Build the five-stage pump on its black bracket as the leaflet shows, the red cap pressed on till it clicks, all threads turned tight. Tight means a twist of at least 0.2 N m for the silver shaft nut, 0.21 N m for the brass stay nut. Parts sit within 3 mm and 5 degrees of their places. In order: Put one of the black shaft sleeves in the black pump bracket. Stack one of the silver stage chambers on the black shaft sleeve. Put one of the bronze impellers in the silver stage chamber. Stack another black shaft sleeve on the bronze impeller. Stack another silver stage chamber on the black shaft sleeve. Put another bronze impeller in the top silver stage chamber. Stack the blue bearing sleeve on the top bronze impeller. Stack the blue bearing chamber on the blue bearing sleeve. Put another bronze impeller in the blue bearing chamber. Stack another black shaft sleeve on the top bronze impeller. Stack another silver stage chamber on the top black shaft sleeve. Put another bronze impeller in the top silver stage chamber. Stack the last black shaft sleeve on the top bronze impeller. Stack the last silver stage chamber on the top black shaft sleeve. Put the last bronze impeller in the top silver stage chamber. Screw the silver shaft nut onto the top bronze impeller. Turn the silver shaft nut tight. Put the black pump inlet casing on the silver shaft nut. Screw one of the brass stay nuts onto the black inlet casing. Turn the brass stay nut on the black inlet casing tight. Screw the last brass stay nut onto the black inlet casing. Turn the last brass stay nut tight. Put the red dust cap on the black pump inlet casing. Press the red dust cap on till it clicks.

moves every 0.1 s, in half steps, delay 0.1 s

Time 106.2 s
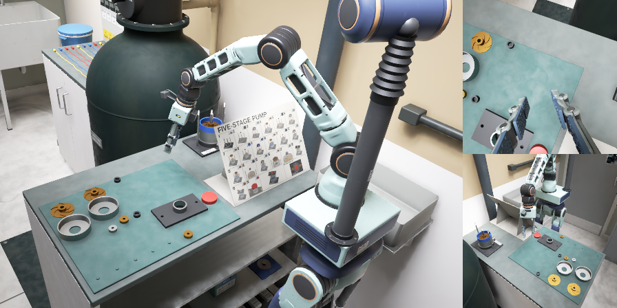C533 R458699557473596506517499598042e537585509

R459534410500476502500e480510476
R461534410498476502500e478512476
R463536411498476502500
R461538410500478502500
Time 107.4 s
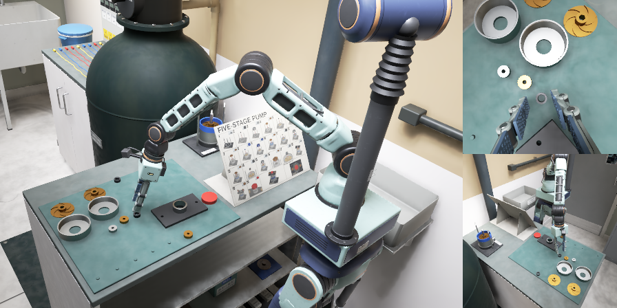C533 R439725511471595495480499598042e522599497

hold
hold
R500522502
R500544500
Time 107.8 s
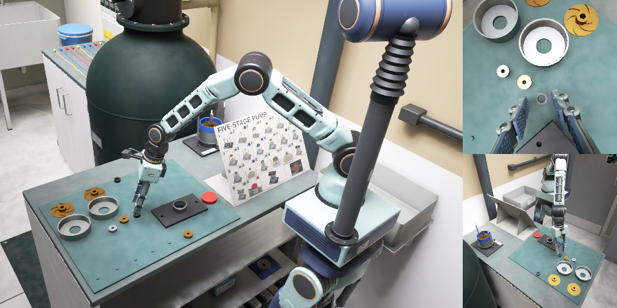C533 R439727511470595495480499598042e521600498

R500546500
R500530500
R500514500
R500504500
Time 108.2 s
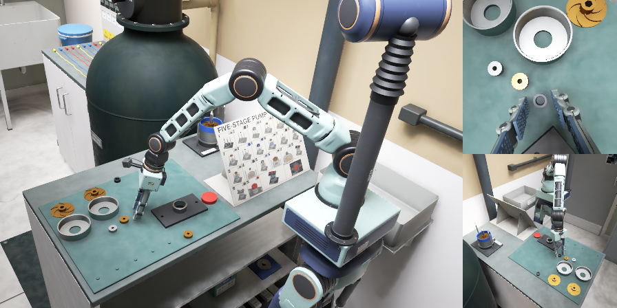C533 R438734511470595495480499598042e519604499

hold
R502500500500500500470
hold
hold
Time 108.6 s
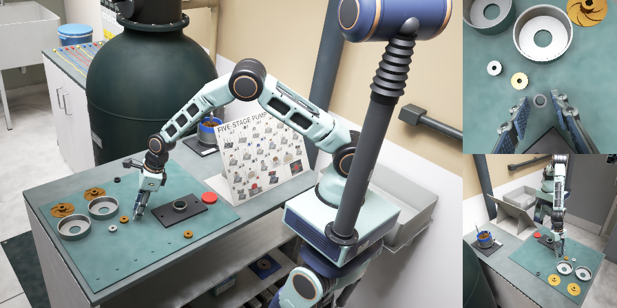C533 R439734511470595495480499598030e519604499

hold
hold
hold
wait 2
R500474500
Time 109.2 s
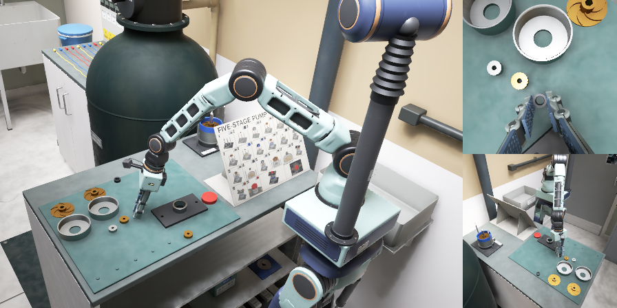C533 R439734511470595495480499598022e519604499

R502448504
R510428525500506500500e527458492
R520424550498512498500e534454499
R530430573498518498500
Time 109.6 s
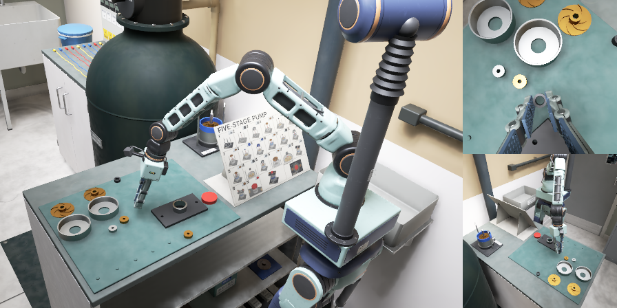C533 R441720517470595496484499599022e525595498

R535444587500520500500
R536456591500520500500
R536456595500522500500
R538456596500524498500
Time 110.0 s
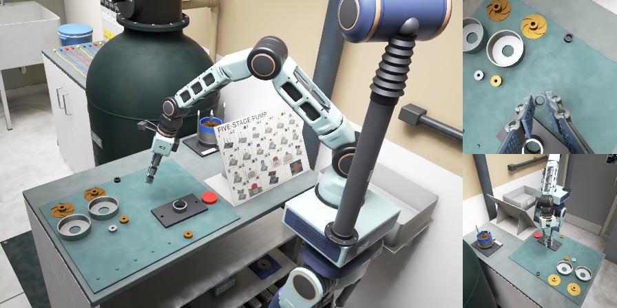C533 R448709536469595500500500600022e532588504

R538456594500524498500
R538458592500524500500
R538462594500524500500
R540462596500524500500
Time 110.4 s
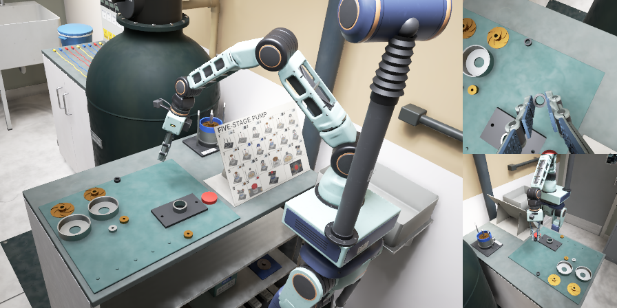C533 R457699557470595505519500598022e537585509

R542466596502524500500
R544468596502526498500e509498517
R544472594500526498500e504504518
R544476594500524500500e506506527
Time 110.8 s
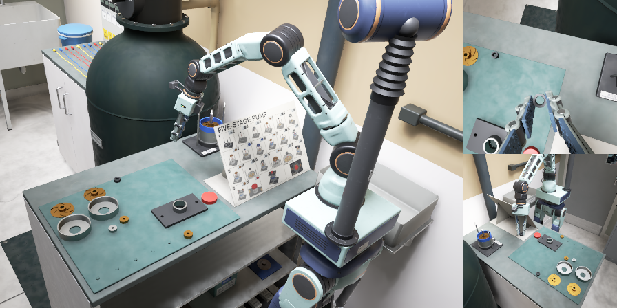C533 R467692579473596511537500593022e540584514

R546478598502524500500
R548480596502526500500
R548482594500526500500
R548482596500524500500
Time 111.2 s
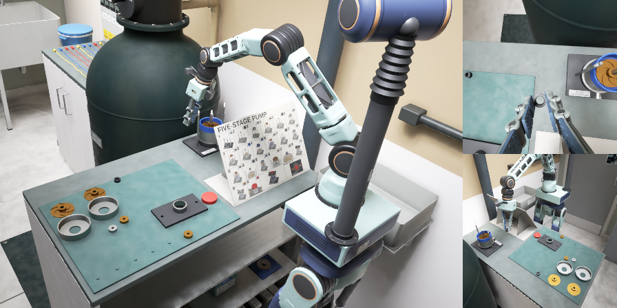C533 R477687600475595516554500584022e541587522

R550482599502524500500
R550484599502522500500
R550486599502522500500
R548490596500520500500
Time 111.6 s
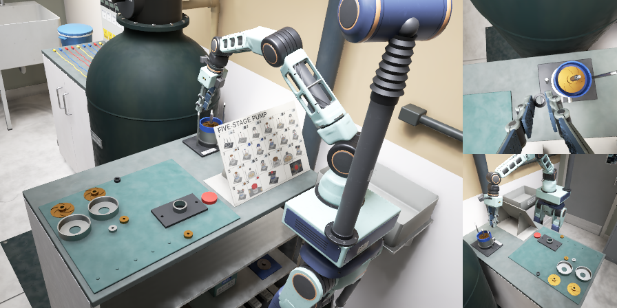C533 R488684622478595521568500573022e543592532

R544498592500520500500
R532516569502514500500
R519528538
R507518513
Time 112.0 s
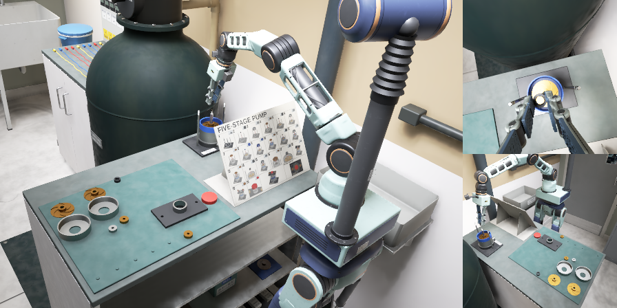C533 R496686637481596523575499566022e544600542

hold
R498500500
hold
R500504500
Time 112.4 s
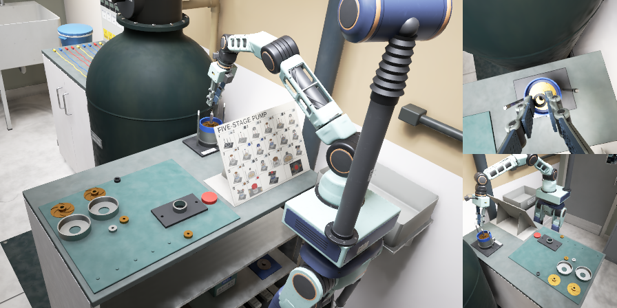C533 R496687637481595523575499566022e544601543

R500520500e492508499
R500538500e490514503
R500544500e494514505
R500536500e496512506
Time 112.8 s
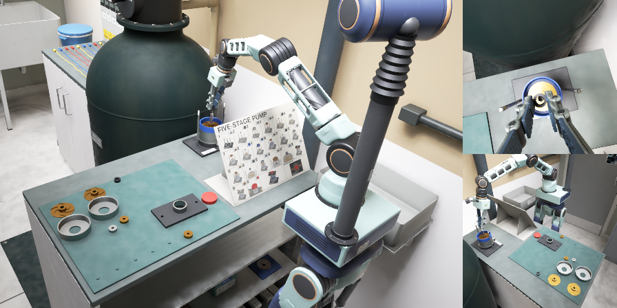C533 R496694637481595523575499566022e542603543

R500528498e496510504
R500524500e496508504
R500526500e496510506
R500534500e496512506
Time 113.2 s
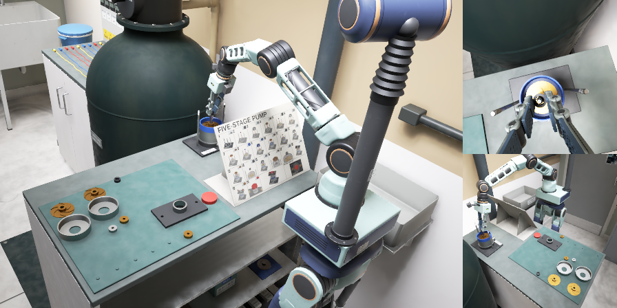C533 R496699637481595523575499566022e542605544

R500540500e495516508
R500542500e495516508
R500532500e497512506
R500518498e498508504
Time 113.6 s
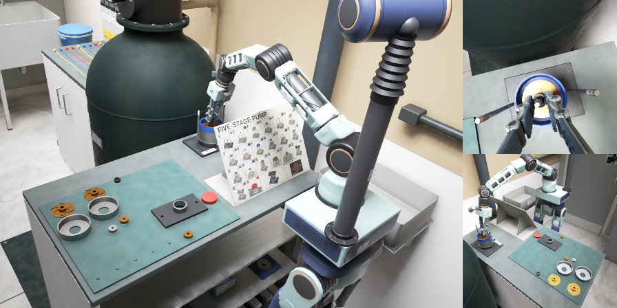C533 R496708637481595523575499566022e540609546

R500506500e498504502
R500502500e500500500
hold
hold
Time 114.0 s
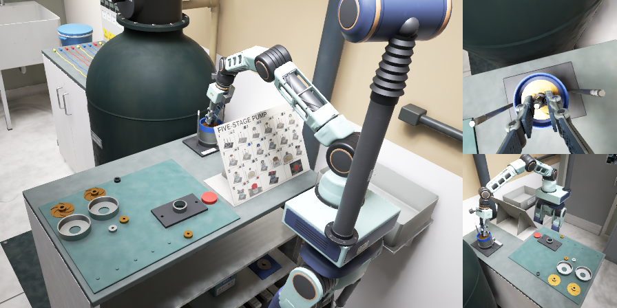C533 R496709637481595523575499566022e540609546

R500500500498500500514
hold
hold
hold
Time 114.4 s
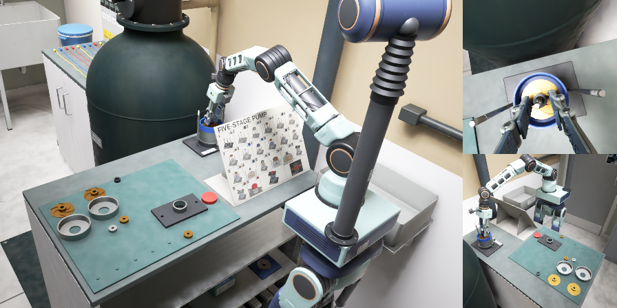C533 R496709637481596522575500566036e541609546

hold
hold
R500476500
R500446500
R500418500
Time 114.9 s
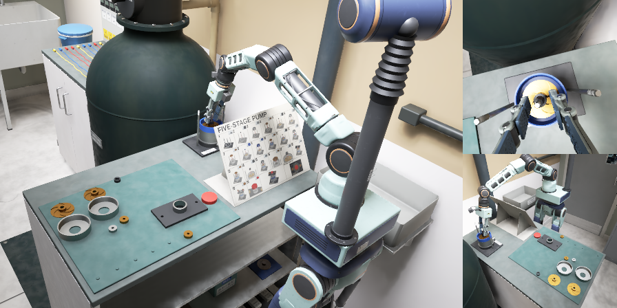C533 R496704637481595522575500566036e541607545

R497404494
R481414468500494500500
R463436441502490500500
R451470420502486500500e487456441
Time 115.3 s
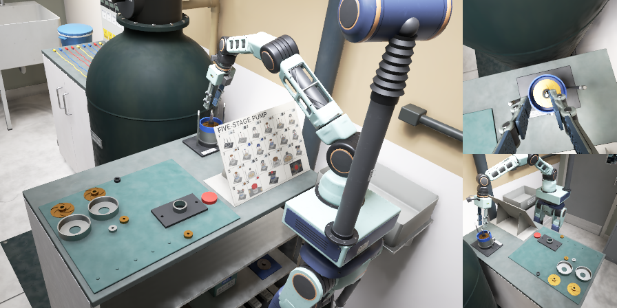C533 R492686631479595523572499569036e543597538

R443494411500484500500e483466442
R441508411500486500500e484474448
R441512411500484502500e486480453
R439516411500484502500e485486459
